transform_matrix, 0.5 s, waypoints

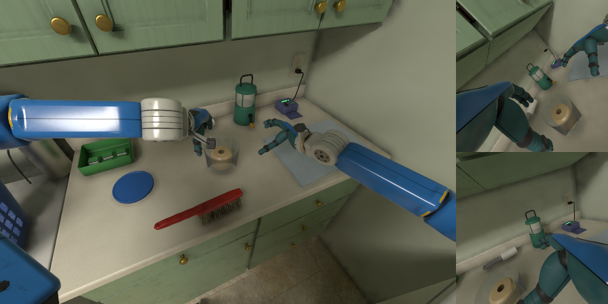R 653 -7 174, 5 87 -50, 100 -6 0, 96, tips 15 -31 112, 21 124 112, 4 124 113. L 548 162 231, 26 -1 -97, -97 3 -26, 79, tips 15 0 124, 21 -94 125, 4 -94 125. Base. Camera 135 15 587, 71 13 -69, 18 -98 0
right matrix: 0.035 0.998 0.054 0.653 0.497 -0.064 0.866 -0.007 0.867 -0.004 -0.498 0.174; gripper: 0.096; thumb: 0.015 -0.031 0.112; index: 0.021 0.124 0.112; middle: 0.004 0.124 0.113
left matrix: -0.032 -0.965 0.260 0.548 -0.999 0.032 -0.006 0.162 -0.002 -0.260 -0.966 0.231; gripper: 0.079; thumb: 0.015 0.000 0.124; index: 0.021 -0.094 0.125; middle: 0.004 -0.094 0.125
base: 0.000 0.000 0.000

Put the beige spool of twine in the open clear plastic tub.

done
